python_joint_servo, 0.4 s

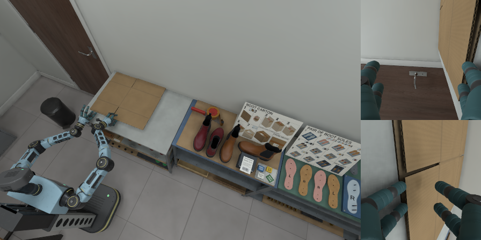R joints 96 19 -101 70 46 -56 72, 738 -96 39, 82 -4 -57, 57 -3 82, 39, tips 19 -28 131, 19 28 131, -19 28 131, -19 -28 131. L joints 57 29 -66 87 -34 -47 91, 720 115 77, 99 -6 11, 11 -1 -99, 112, tips 19 66 131, 19 -66 131, -19 -66 131, -19 66 131. Torso joints 536. Base. Camera 222 -889 1482, 42 15 -89, 33 -94 0
right.servo_j([1.671, 0.331, -1.758, 1.216, 0.805, -0.980, 1.265])
right.gripper.move(0.039)
right.move_thumb(0.019, -0.028, 0.131)
right.move_index(0.019, 0.028, 0.131)
right.move_middle(-0.019, 0.028, 0.131)
right.move_ring(-0.019, -0.028, 0.131)
left.servo_j([0.996, 0.512, -1.159, 1.523, -0.588, -0.828, 1.580])
left.gripper.move(0.112)
left.move_thumb(0.019, 0.066, 0.131)
left.move_index(0.019, -0.066, 0.131)
left.move_middle(-0.019, -0.066, 0.131)
left.move_ring(-0.019, 0.066, 0.131)
torso.move(0.536)
base.move(0.000, 0.000, 0.000)

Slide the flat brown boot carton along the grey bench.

right.servo_j([1.662, 0.295, -1.762, 1.128, 0.827, -0.940, 1.226])
left.servo_j([1.010, 0.485, -1.158, 1.462, -0.597, -0.798, 1.594])
